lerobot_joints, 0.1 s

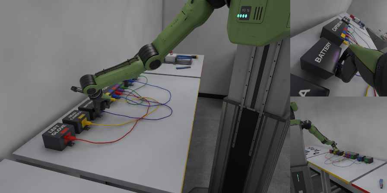R joints 24 32 45 -97 132, 377 -537 22, 3 -5 -100, -87 -49 -1, 0, tips 16 37 105, 19 56 107, 7 45 63, -10 43 56. Torso joints 872. Base. Camera 789 290 517, -59 -69 -41, -76 65 -1
{"j1.pos": 23.9, "j2.pos": 31.8, "j3.pos": 45.3, "j4.pos": -96.8, "j5.pos": 131.5, "grip.pos": 0, "thumb_x.pos": 16.3, "thumb_y.pos": 37.0, "thumb_z.pos": 104.7, "index_x.pos": 18.7, "index_y.pos": 56.2, "index_z.pos": 106.9, "middle_x.pos": 6.8, "middle_y.pos": 44.8, "middle_z.pos": 62.7, "ring_x.pos": -10.1, "ring_y.pos": 43.2, "ring_z.pos": 55.6, "t1.pos": 871.9, "forward.pos": 0.0, "left.pos": 0.0, "turn_left.pos": 0.0}

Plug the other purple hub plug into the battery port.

{"j1.pos": 25.0, "j2.pos": 32.1, "j3.pos": 44.1, "j4.pos": -95.5, "j5.pos": 131.3, "grip.pos": 0, "thumb_x.pos": 22.2, "thumb_y.pos": 59.1, "thumb_z.pos": 92.5, "index_x.pos": 25.7, "index_y.pos": 31.1, "index_z.pos": 83.2, "middle_x.pos": 6.8, "middle_y.pos": 44.8, "middle_z.pos": 62.6, "ring_x.pos": -10.1, "ring_y.pos": 42.7, "ring_z.pos": 56.0, "t1.pos": 871.8, "forward.pos": 0.1, "left.pos": 0.0, "turn_left.pos": 0.0}
